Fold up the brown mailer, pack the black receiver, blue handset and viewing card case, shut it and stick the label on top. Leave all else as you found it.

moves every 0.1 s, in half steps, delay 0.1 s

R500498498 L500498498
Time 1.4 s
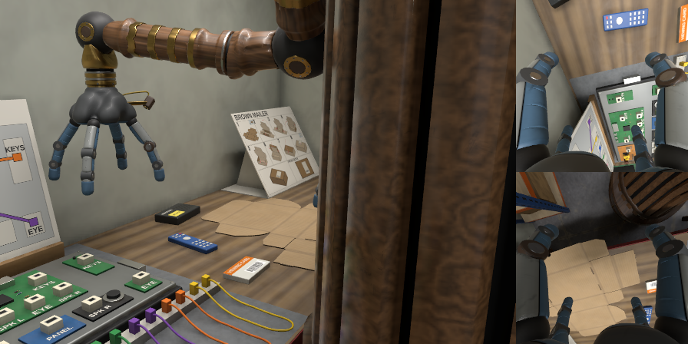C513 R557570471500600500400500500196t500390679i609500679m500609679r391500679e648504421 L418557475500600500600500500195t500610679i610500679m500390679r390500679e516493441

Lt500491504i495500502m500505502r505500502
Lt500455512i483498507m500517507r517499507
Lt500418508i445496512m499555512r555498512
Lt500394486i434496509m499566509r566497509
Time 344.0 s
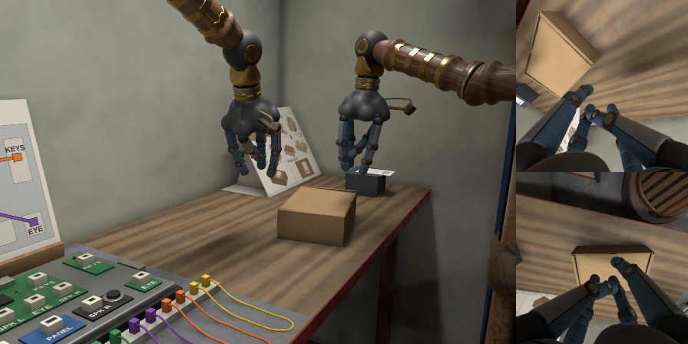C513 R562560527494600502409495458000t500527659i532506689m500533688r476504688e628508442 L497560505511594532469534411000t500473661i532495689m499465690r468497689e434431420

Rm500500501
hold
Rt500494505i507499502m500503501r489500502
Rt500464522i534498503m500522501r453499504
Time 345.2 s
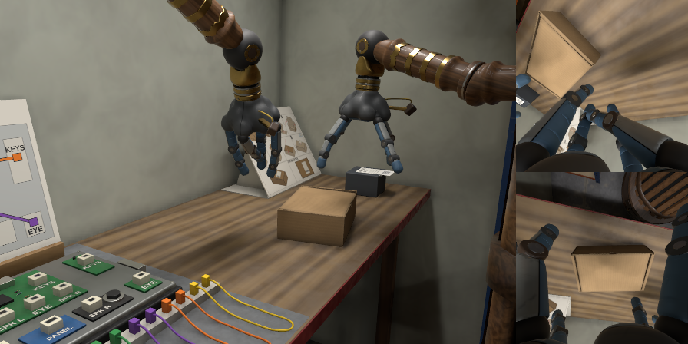C513 R562560527494600502409495458196t500390679i646500658m500610679r359500662e628508442 L497560505511594532469534411000t500473661i532495689m499465690r468497689e434431420

R527498524506520512500t500512500m500489500
R539498535506528518500t500512500m500489500
R542498538506530518500t500508499m500490499
R542500538506530518500t500505499m500489499
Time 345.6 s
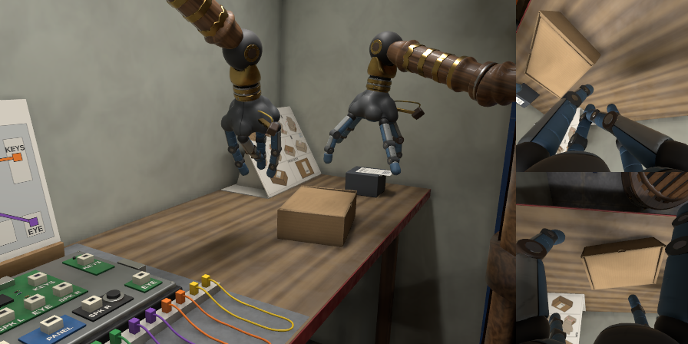C513 R568560533486599508404488473175t500403679i646500658m500598679r354500658e632508441 L497560505511594532469534411000t500473661i532495689m499465690r468497689e434431420

R539500538509530517500t500504500m500489500
R532500527507522513500t500506500m500488500
R517498511t500507500m500487500
R504498501502502501500t500508500m500488500
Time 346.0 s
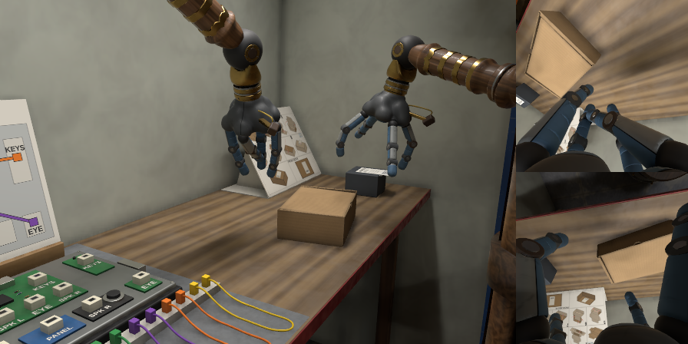C513 R575560540477596515403479491153t500410679i646500658m500583679r354500657e638508437 L497560505511594532469534411000t500473661i532495689m499465690r468497689e434431420

Rt500508500m500488500
Rt500508500m500488500
Rt500508500m500488500
Rt500508500m500488500 L503498500m500503499
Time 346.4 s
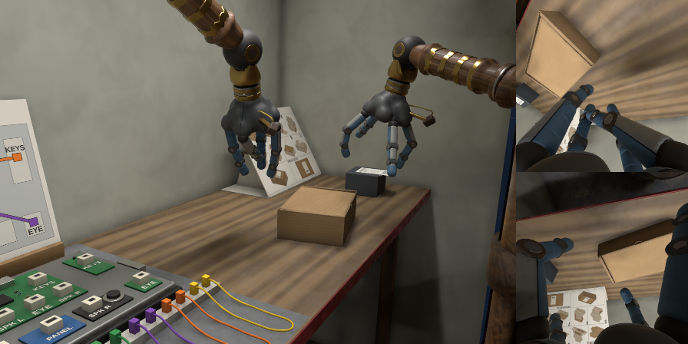C513 R575560540477596516403479491128t500421679i646500658m500568679r354500657e638508437 L497560505511594532469534411000t500473661i532495689m499465690r468497689e434431420

R504500501t500509500m500488500 L504498501 B499502500
R506500505t500510500m500488500 L508498503 B499504500
R506498505t500512500m500488500 L508498506m500502500 B498505500
R507498508t500512500m500488500 L508500509 B498506500
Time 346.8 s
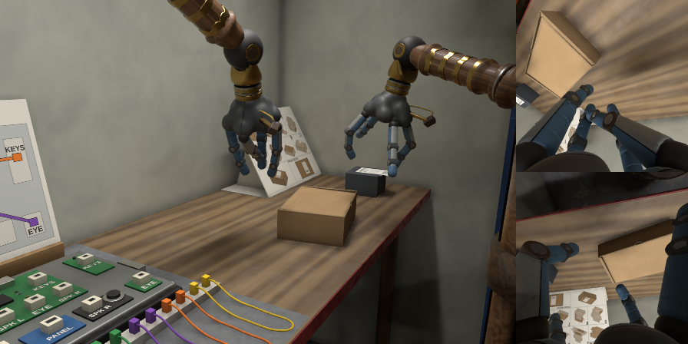C513 R575560540477596516403478491101t500433679i646500658m500553679r354500657e637508437 L497559505511594532469534411000t500473661i532495689m499465690r468497689e433431420

R511498511t500512500m500488500 L511500509 B497508500
R515498514t500512500m500488500 L514498511m500504499 B497509500
R513498515t500512500m500488500 L515498514 B497510500
R515498517t500512500m500488500 L515498517m500503499 B496511500
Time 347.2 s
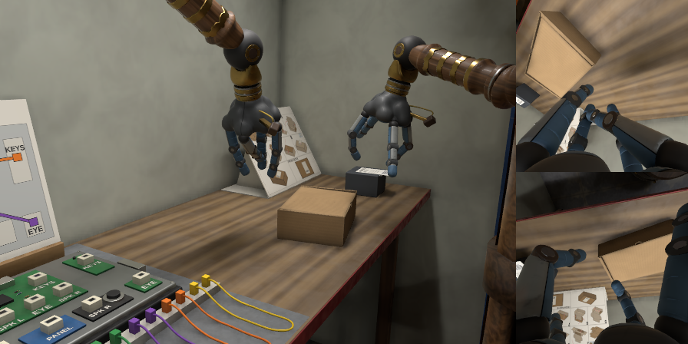C513 R575560540477596516403478491070t500449679i646500658m500539679r354500657e634508435 L497560505511594532469534411000t500473661i532495689m499465690r468497689e433432419

R516498518t500512500m500488500 L515498519 B495512500
R519498518t500512500m500494500 L518498519 B496513500
R520498520t500512500m500495500 L521498519m500502500e518502526 B496514500
R518498522t500512500 L520500520e519502528 B495514500
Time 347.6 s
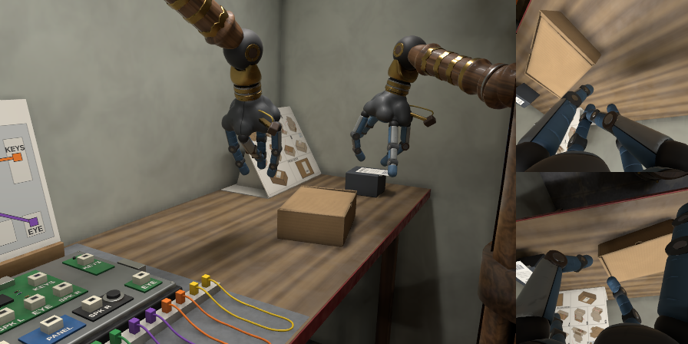C513 R575560540477596516403478491043t500465679i646500658m500527679r354500657e628508433 L497559505511594532469534411000t500473661i532495689m499465690r468497689e432433419

R518498522t500505497i499500501m500489495r501500501 L518498522e519504525 B494515500
R521498522t500501500i500500499m500499500r500501500 L521498522e519504525 B495515500
R521498522t500503499m500497498 L520498523e520504526 B495515500
R520498523t500513495i498500501m500485492r503500502 L522498524e520504526 B495515501
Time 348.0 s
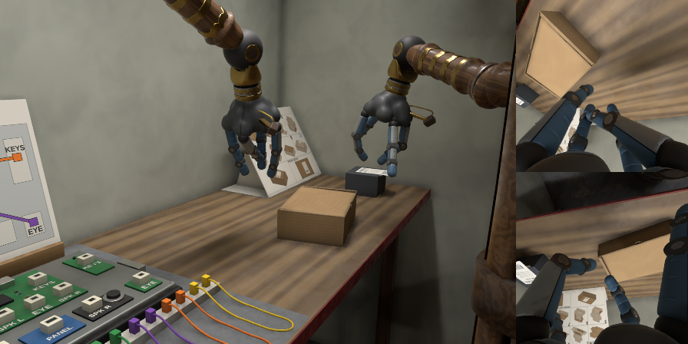C513 R575560540477596516403478491030t500472678i644500660m500522678r354500658e620508430 L497560505511594532469534411000t500473661i532495689m499464690r468497689e432434419

R520500523t500523487i497500503m500470480r507500506 L521498522e520504526 B495515500
R520498523t500497503i505500495m500507504r499500499 L520498520 B495515500
R521498522t500489507i505500496r497500497 L518498522 B495515500
R518498519i506500495m500519510r495500496 L520498520 B495514500
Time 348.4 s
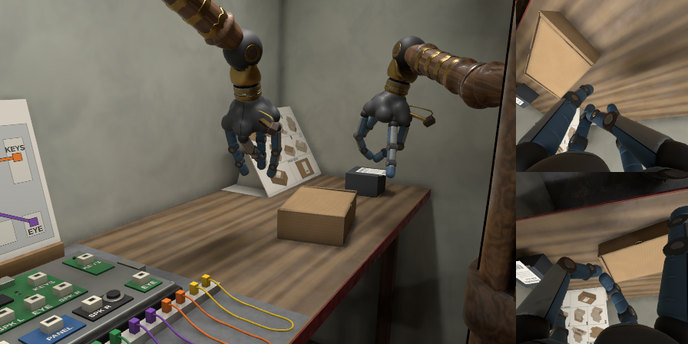C513 R575560541477596516403478491010t500482675i642500661m500512673r360500663e612507428 L497560505511594532469534411000t500473661i532495689m499464690r468497689e431434419

R516498518r495500496 L519498518m500503499 B495513500
R516498518t500500499 L518498516 B496512500
R515498517r496500496 L515498517m500503499 B496511500
R515498514 L513498515 B496510500
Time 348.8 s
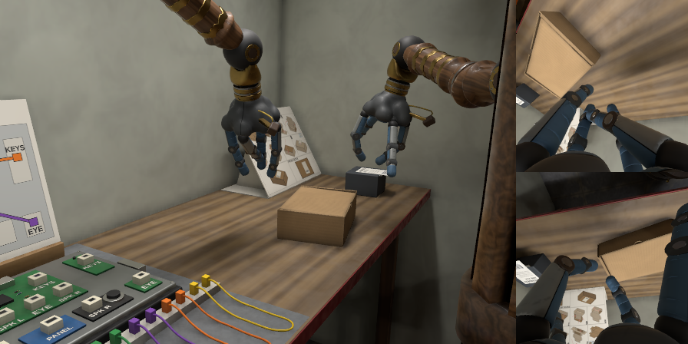C513 R574560540477596516403478491028t500476678i645500658m500524679r355500659e605507427 L497560505511594532469534411000t500473661i532495689m499465690r468497689e431435417

R513498513t500499501 L511498511m500502500 B497509500
R510498510 L511498509e513498515 B498507500
R507498508 L508500506 B498506500
R506498505 L506498505 B498505500
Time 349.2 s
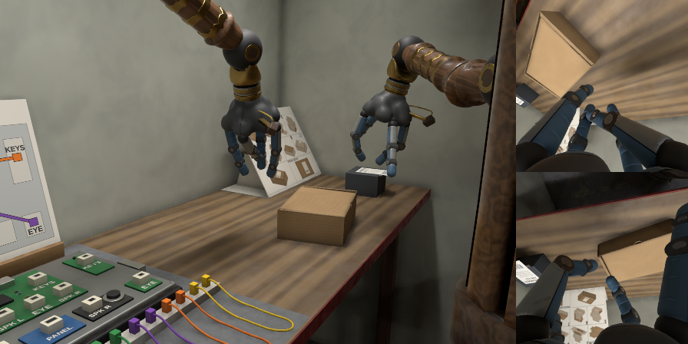C513 R574560540477596516403478491029t500475679i645500658m500524679r354500657e601506426 L497560505511594532469534411000t500473661i532495689m499464690r468497689e431436417

R506498502 L506498502 B499503500
L503498500
hold
hold
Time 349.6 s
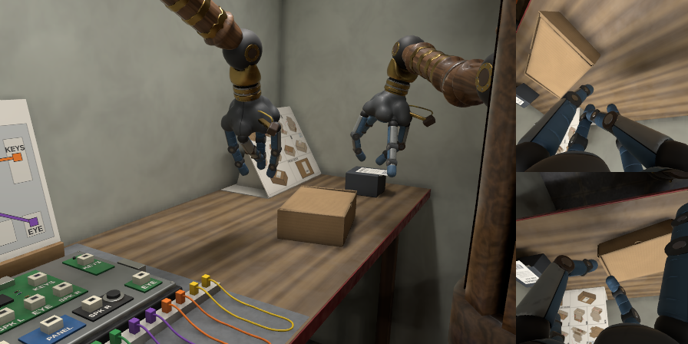C513 R575560540477596516403479491030t500475679i645500658m500524679r354500657e599506426 L497560505511594532469534411000t500473661i532495689m499464691r468497689e431436417

L501498498
hold
R500498497
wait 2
R515500517504514508500 Lm500503499
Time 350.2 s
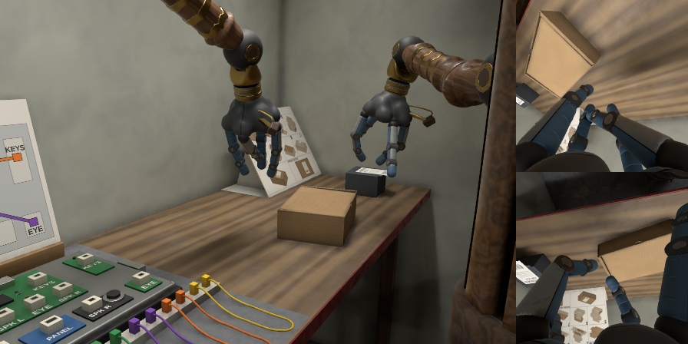C513 R575560540477596516403479491030t500475679i645500658m500524679r354500657e599506426 L497559505511594532469534411000t500473661i532495689m499464691r468497689e431436417

R531502535506528515500
R539502541508532519500 Lm500503499
R538500542508532519500
R536502541509532517500 Lm500502500
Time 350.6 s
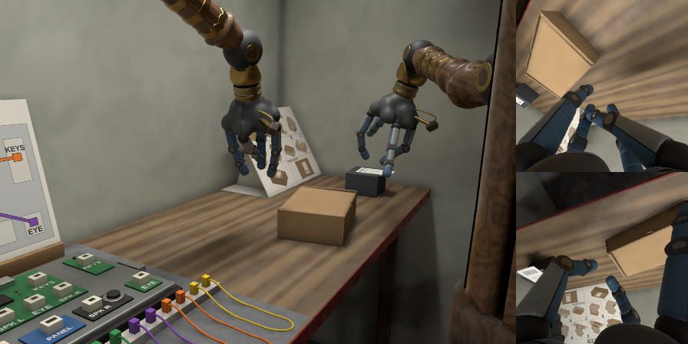C513 R580560547472593523405470506030t500475679i645500658m500524679r354500657e600506427 L497560505511594532469534411000t500473661i532495689m499465690r468497689e431436417

R535502540509532517500
R535502540509532517500
R536500541509532517500
R535502540509532517500 Lm500504499
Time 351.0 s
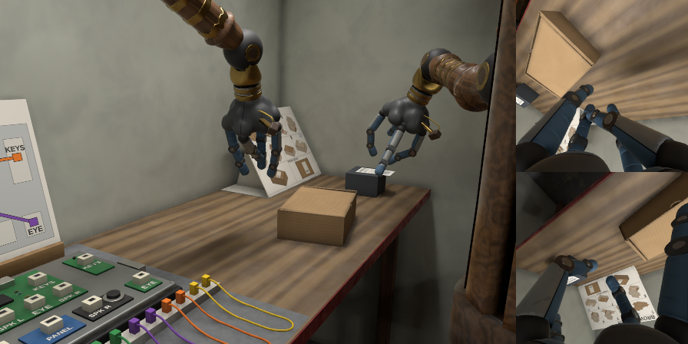C513 R588561558467587536414456526030t500475679i645500658m500524679r354500657e601506428 L497560505511594532469534411000t500473661i532495689m499464691r468497689e431436417

R536504538509534517500
R536506538509534517500 Lm500503499
R538506540509532517500
R539510538509532517500
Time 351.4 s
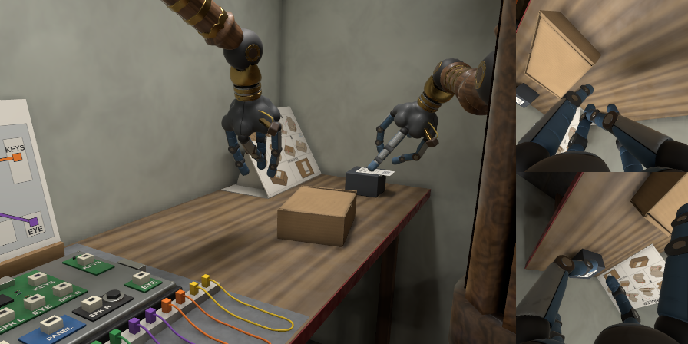C513 R596562568466580549430443543030t500475679i645500658m500524679r354500657e601506430 L497560505511594532469534411000t500473661i532495689m499465690r468497689e431436417

R539512538509532517500
R542516538509532517500
R542518538509534517500e484494523
R542520538509534517500
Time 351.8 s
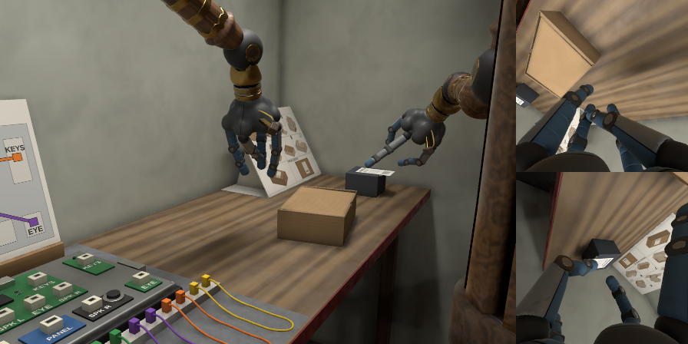C513 R605565577469572562451432554030t500475679i645500658m500524679r354500657e600505433 L497560505511594532469534411000t500473661i532495689m499465690r468497689e431436417

R540520536508532516500
R543520536508532516500
R540518534508532516500
R524510518505520509500
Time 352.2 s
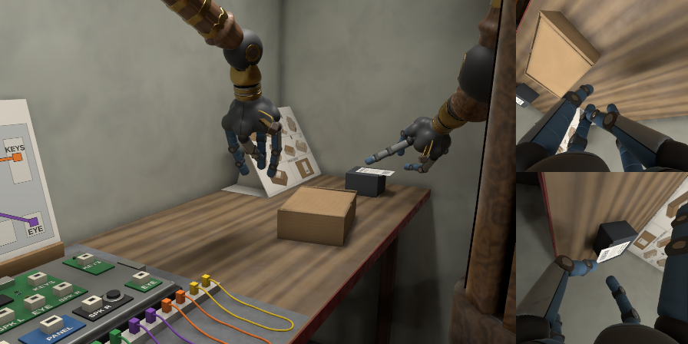C513 R615570587476564573475423559030t500475679i645500658m500524679r354500657e597503439 L497560505511594532469534411000t500473661i532495689m499465690r468497689e431436417

hold
hold
hold
R498498499
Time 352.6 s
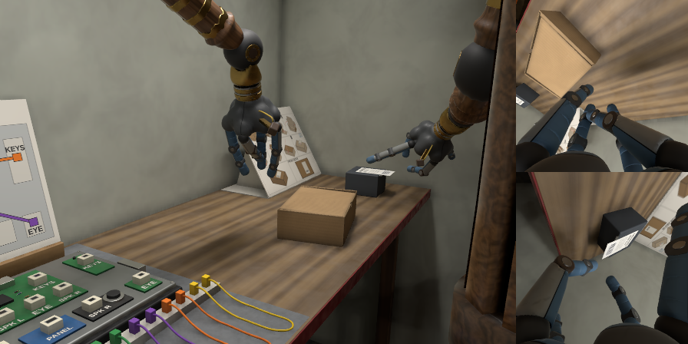C513 R618572590479562576484421559030t500475679i645500658m500524679r354500657e596502441 L497560505511594532469534411000t500473661i532495689m499465690r468497689e431436417

hold
R494514508
R483544525500498500500
R479558537
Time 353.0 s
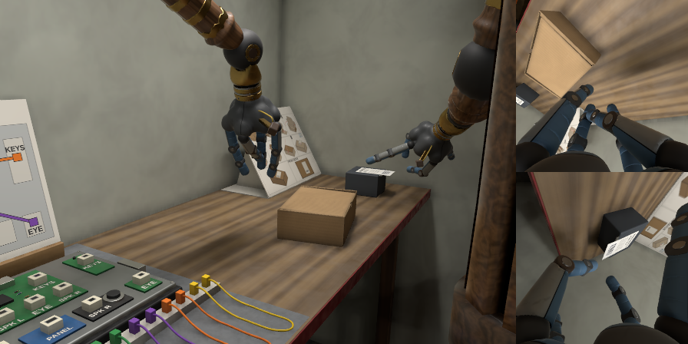C513 R617573591479562576484421559030t500475679i645500658m500524679r354500657e596502443 L497559505511594532469534411000t500473661i532495689m499465690r468497689e431436417

R478550538500498500500
R477530536
R480510532
R482498526
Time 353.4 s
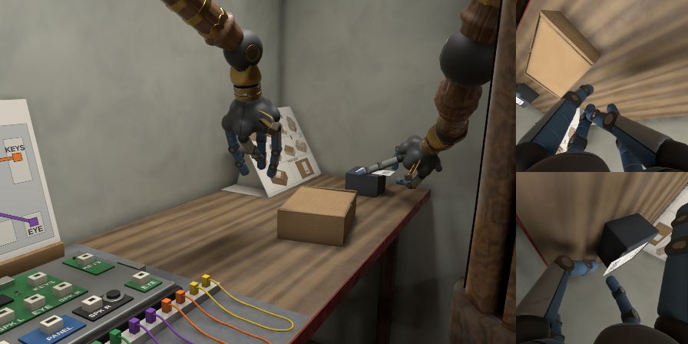C513 R612584600478561576483421559030t500475679i645500658m500524679r354500657e596496457 L497560505511594532469534411000t500473661i532495689m499465690r468497689e431436417

R482494524
R488494516t500502499m500497499r500500501
R495494506t500510495i498500502m500485493r505500504
R498494499t500504500i501500499m500496500r501500501
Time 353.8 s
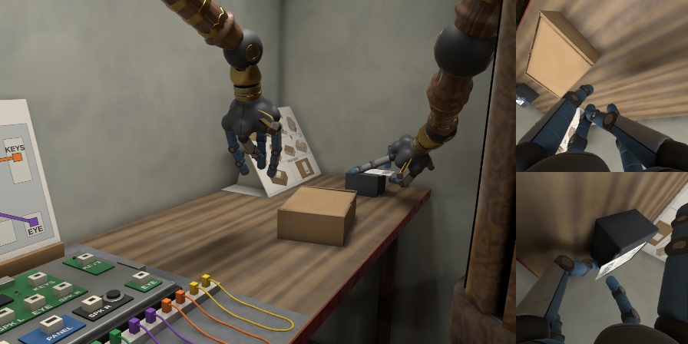C513 R609584606478561576483421559029t500476679i645500658m500524679r353500657e596492464 L497559505511594532469534411000t500473661i532495689m499465690r468497689e431436417

R500492497t500506497i499500500m500491495r501500501
R500490497t500496503i502500498m500505504r495500496
Rt500499502m500503503
R498492496t500504498i502500498m500493497r499500499
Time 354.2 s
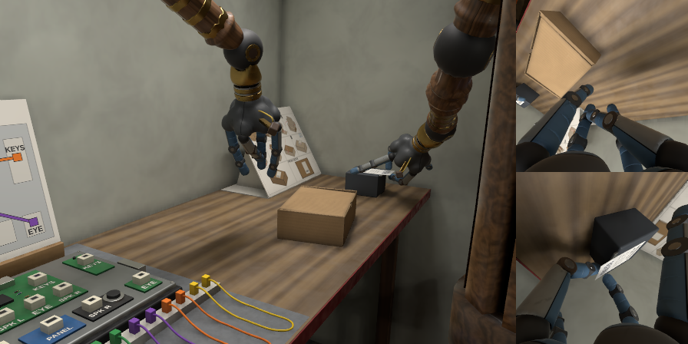C513 R609584606478562576483421559013t500482676i642500661m500515675r357500660e595492464 L497560505511594532469534411000t500473661i532495689m499465690r468497689e431436417

R498492496t500501501i503500497m500500501r498500498
R500492497t500502501m500498501
R500492497t500501502m500501503
R500492497t500504500m500497501
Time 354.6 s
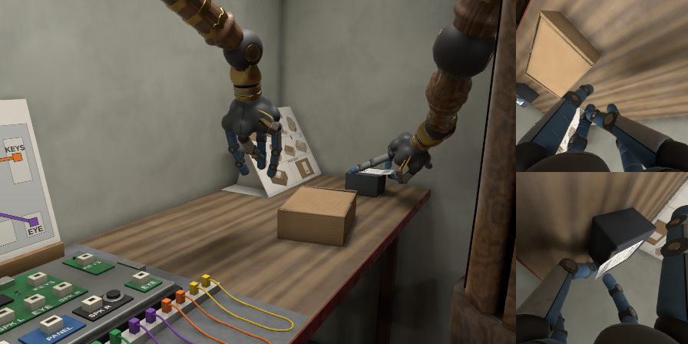C513 R609583606478562576483421559014t500482678i641500662m500516678r357500660e595492463 L497560505511594532469534411000t500473661i532495689m499465690r468497689e431436417

R501492496t500505500m500496500
Rt500505500m500495500
R500496497t500504500m500495500
Rt500505500m500495500
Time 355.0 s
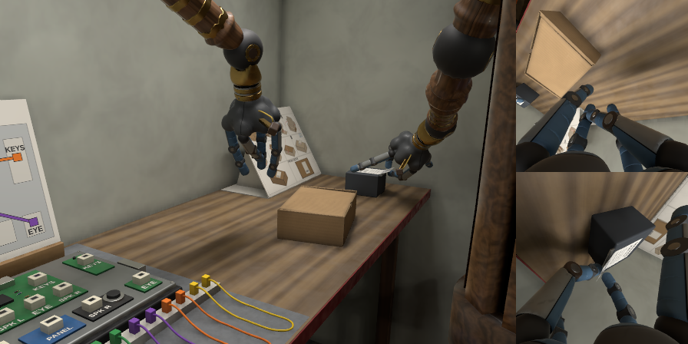C513 R609582606478562576483421559004t500488679i641500662m500512679r357500660e595493463 L497560505511594532469534411000t500473661i532495689m499465690r468497689e431436417

Rt500505500m500495499
Rt500509494i503500497m500484490r499500499
R501482496t500521484i499500500m500467475r502500502
R507458485t500531474i496500503m500455458r506500504e483508479
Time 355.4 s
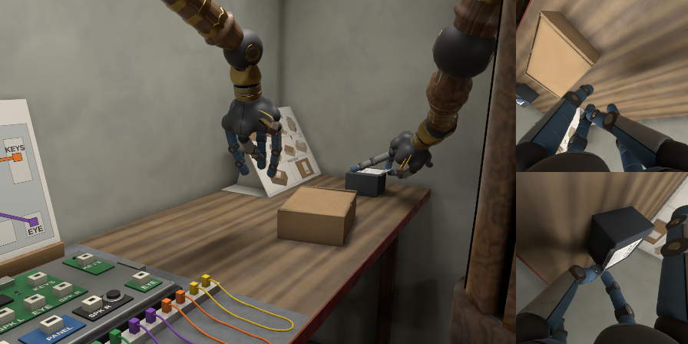C513 R609582606478562576483421559000t500491680i641500662m500510680r357500660e595493463 L497559505511594532469534411000t500473661i532495689m499465690r468497689e431436417

R500444462i495500504m499457461r508500506
R480442438500498500500t500528478i496500503m499459463r508500506
R461452424500496500500i497500502r503500502
R444464419500494500500i498500502r501500500
